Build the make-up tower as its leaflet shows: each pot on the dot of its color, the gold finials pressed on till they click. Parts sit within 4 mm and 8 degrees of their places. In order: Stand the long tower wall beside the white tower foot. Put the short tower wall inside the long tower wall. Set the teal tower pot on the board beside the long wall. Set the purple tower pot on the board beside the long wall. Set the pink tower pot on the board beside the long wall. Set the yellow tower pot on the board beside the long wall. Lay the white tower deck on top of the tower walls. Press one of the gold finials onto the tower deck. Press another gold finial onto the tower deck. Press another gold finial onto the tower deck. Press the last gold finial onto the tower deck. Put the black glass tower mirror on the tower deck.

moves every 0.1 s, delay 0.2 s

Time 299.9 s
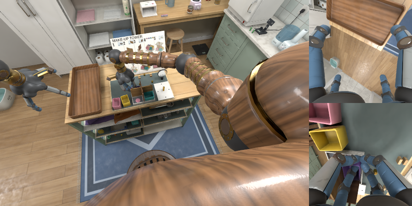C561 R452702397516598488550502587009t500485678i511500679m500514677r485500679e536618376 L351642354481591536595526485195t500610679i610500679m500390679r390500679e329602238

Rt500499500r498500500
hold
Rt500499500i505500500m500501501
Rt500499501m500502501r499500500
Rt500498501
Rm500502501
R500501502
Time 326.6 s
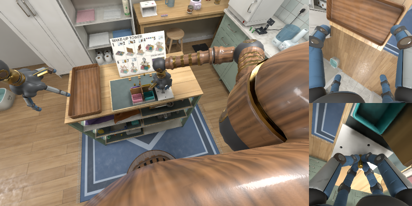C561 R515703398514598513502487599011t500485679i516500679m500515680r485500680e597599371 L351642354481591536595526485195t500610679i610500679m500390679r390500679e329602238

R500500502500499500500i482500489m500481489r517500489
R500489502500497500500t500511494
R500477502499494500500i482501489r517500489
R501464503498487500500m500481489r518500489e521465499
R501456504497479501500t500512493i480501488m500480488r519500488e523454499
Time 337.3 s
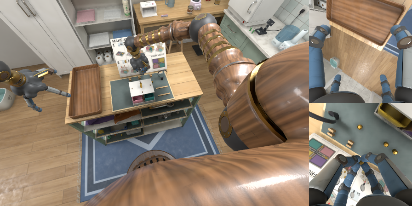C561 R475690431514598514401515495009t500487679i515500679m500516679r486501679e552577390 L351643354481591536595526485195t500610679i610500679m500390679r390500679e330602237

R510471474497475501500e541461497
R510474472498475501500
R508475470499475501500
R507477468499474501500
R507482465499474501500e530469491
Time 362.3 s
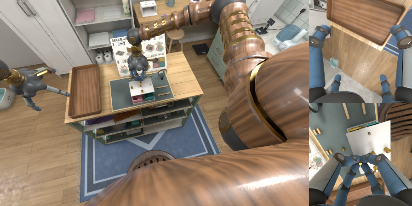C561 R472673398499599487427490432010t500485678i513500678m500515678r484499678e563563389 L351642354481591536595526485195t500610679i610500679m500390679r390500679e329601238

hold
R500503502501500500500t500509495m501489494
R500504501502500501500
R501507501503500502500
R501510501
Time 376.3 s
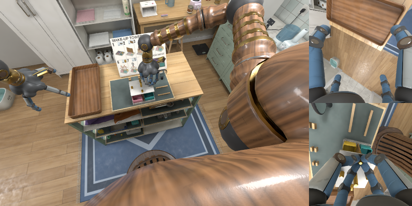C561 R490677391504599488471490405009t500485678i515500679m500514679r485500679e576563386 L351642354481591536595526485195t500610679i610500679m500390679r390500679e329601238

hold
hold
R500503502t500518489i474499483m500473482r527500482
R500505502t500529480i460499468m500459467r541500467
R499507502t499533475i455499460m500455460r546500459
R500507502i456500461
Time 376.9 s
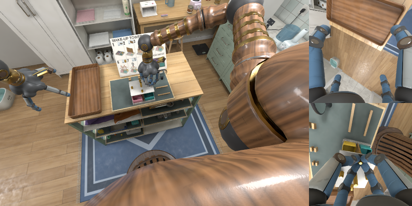C561 R490677391504599488470490405008t500486678i514500678m500514678r486500679e576563386 L351642354481591536595526485195t500610679i610500679m500390679r390500679e329601238

R500509502r545499460
R500513502m499455461
R500516502e506497499
R500518501e506497499
R500519501
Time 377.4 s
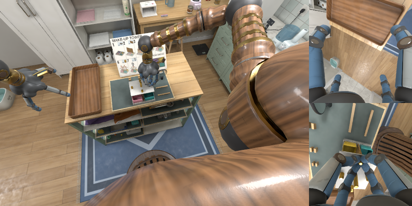C561 R490679392504599488470490405007t500487677i514501678m501514678r487502678e575564387 L351642354481591536595526485195t500610679i610500679m500390679r390500679e329601239

R501518501
R501513501
R501508500
R500503500
R500500500
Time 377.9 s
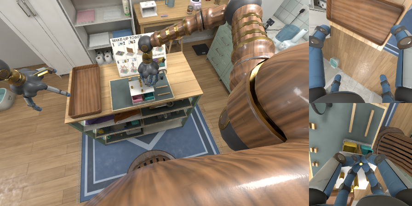C561 R490678392504599488470490405007t500487677i514501678m501514678r487502678e575563387 L351642355481591536595526485195t500610679i610500679m500390679r390500679e329601239

R500498501
R500497501
hold
hold
hold
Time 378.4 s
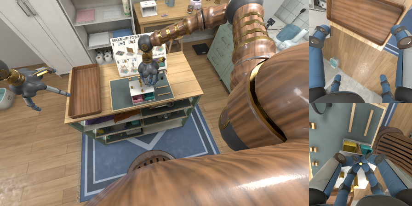C561 R490677391504599488471490405007t500487677i513500678m501514678r486502678e576563386 L351642354481591536595526485195t500610679i610500679m500390679r390500679e329601238

hold
R500502502
R500504502t500524483i465500473m500463472r536499473
Rt500509495i487500492m500486492r514500492
Rt500499500i501500500m500501500r499500500
Rt500499500i501500500
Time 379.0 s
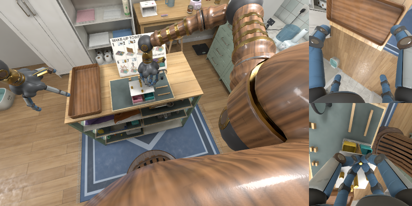C561 R490678391504599488470490405008t500486678i514500678m501514679r486502678e576563386 L351642354481591536595526485195t500610679i610500679m500390679r390500679e329601238

Rt500499499i501500499m500501499r499500499
Rt500498499i501500499m500501499r499500499
Rt500495499i505500499m500506499r495500499
Rt500490501i510500500m500510500r490499500
R500502502t500492501i508500500m500508500r492499500
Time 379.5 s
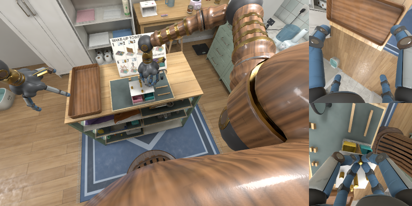C561 R490678391505599488470490405016t500482677i517500678m501518678r483502678e576563386 L351642354481591536595526485195t500610679i610500679m500390679r390500679e329601238

Ri505500501r495499501
Rt500499501
hold
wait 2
R500492502e509480497
R500483502t500496500i503500500m499503500r497499500
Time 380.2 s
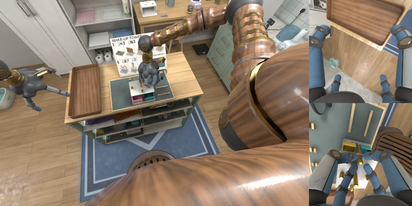C561 R490677391505599488470490405031t500475679i525500679m501526678r475501679e576563386 L351642354481591536595526485195t500610679i610500679m500390679r390500679e329601238

R501485504
R503492507
R508497517
R514501527500501500500r499500500
R521504536504504501500e525489491
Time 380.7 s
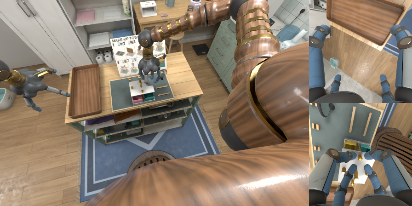C561 R492671394505599488471490405037t500471679i528500679m500528678r472500679e578559386 L351642354481591536595526485195t500610679i610500679m500390679r390500679e329601238

R526505541508508502500e531483488
R528508542511511503500e535486486
R526511542512512503500e534490486
R524514541512511504500e530495487
R521515539511510504500e529497487
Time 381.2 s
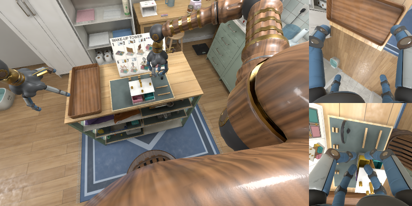C561 R505673415500600502456502410037t500471679i528500679m500528678r472500679e588558382 L351642354481591536595526485195t500610679i610500679m500390679r390500679e329601238

R516514532507507503500e521496490
R510512523503503501500e515496493
R505513513
R502513506
R500510502501500500500
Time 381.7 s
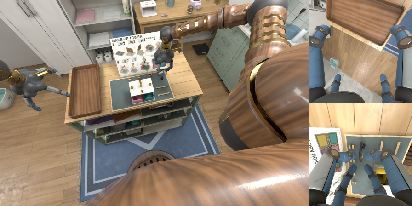C561 R513681429497599512447509416037t500471679i528500679m500528678r472500679e592564380 L351643354481591536595526485195t500610679i610500679m500390679r390500679e329602238

hold
hold
hold
R499514502
R499526502
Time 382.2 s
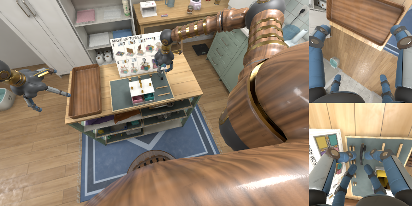C561 R514683429497599513447510416037t500471679i528500679m500528678r472500679e592565380 L351643354481591536595526485195t500610679i610500679m500390679r390500679e329602238

R499534502500499500500
R499537503e503511498
R500539502
R500536502t500503500i498500500m500498500r502500500
R500529501t500505500i496500500m500496500r504500500
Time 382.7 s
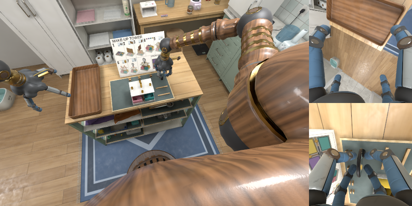C561 R513700430497599513448510415037t500471679i528500679m500528678r472500679e589576381 L351643354481591536595526485195t500610679i610500679m500390679r390500679e329602238

R499521502i495500500r504500500
R499512502t500505500i495500500m500496500r505500500
Rt500505500i495500500m500496500r505500500
R500502502t500505500i495500500m500496500r505500500
Rt500505500i495500500m500496500r505500500
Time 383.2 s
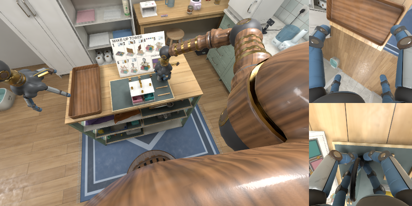C561 R513709429497599513448510415026t500478679i522500679m500524679r477500679e587583380 L351643354481591536595526485195t500610679i610500679m500390679r390500679e329602237

Rt500505500i495500500m500495500r505500500
Rt500501500i499500500m500495500r505500500
Rt500503498i495499497m500496498r505500497
Rt500509494i486499492m500488492r513500492
R500501502t500513493i482500490m500484490r517500490
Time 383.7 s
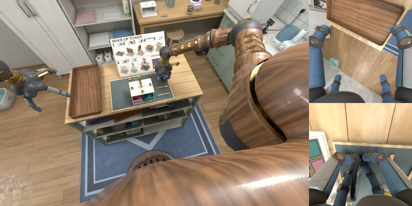C561 R513709429497599514448510415019t500481680i519500680m500520680r481500680e587583380 L351643354481591536595526485195t500610679i610500679m500390679r390500679e329602238

R500492502
R499483502t500511494r515501491e515473498
R498481501e516473497
R496482498e514477497
R491479493t500511494i482500490m500484491r516500491e514474497
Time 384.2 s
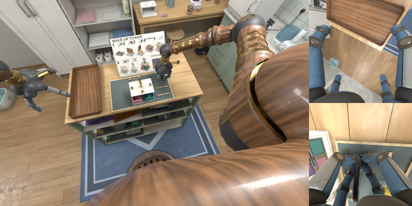C561 R513703429497599514448510415016t500483678i518500679m500519678r482500678e588578381 L351643354481591536595526485195t500610679i610500679m500390679r390500679e329602237

R486473488t500513493i480500489m500482490r518500490e512469498
R481468481t500514492i478500487m500479488r520500488
R477465477t500515491i477500486m501478487r522501487
R476465475
R475468472e502467499
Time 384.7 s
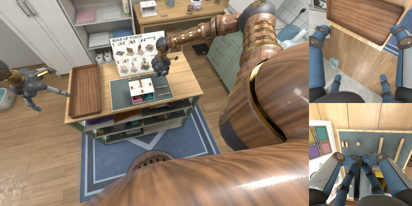C561 R505685420497599514448510416016t500484678i518500679m500519678r482499678e589566381 L351642354481591536595526485195t500610679i610500679m500390679r390500679e329601238

R473472470
R471476469500501500500
R469480468
R468481468e487480503
R469483468e485481503
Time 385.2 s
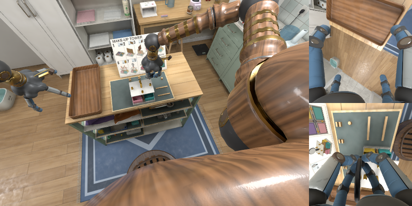C561 R490671403497599515447511416016t500484678i518500679m500519678r483500678e582558384 L351643354481591536595526485195t500610679i610500679m500390679r390500679e329602238

R470485470e484484503
R475488477e486486503
R482494484
R490503492499500500500t500514492i477501486m500478487r521501488
R496509498
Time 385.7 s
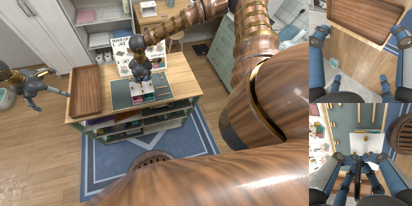C561 R476663388497599515447511416016t500484678i518500679m500519678r483500678e571554387 L351644354481591536595526485195t500610679i610500679m500390679r390500679e330602238

R499507502
hold
hold
hold
R500503503496499500500
R500505504493497500500
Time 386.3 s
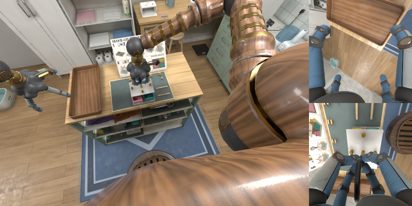C561 R475665387497599514447511416016t500484678i518500679m500519678r482500678e570556388 L351644354481591536595526485195t500610679i610500679m500390679r390500679e329602238

R500506503494498500500
R500506502
R500506502
R500506502
hold
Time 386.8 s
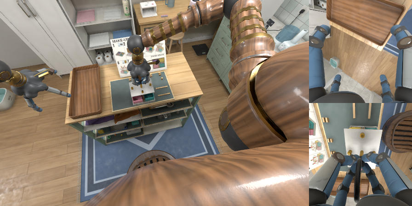C561 R475667387497600507449504414016t500484678i518500679m500519678r482500678e570559387 L351644354481591536595526485195t500610679i610500679m500390679r390500679e329602237

Ri477502486
R500502502
hold
R500503502
R500507502500500499500
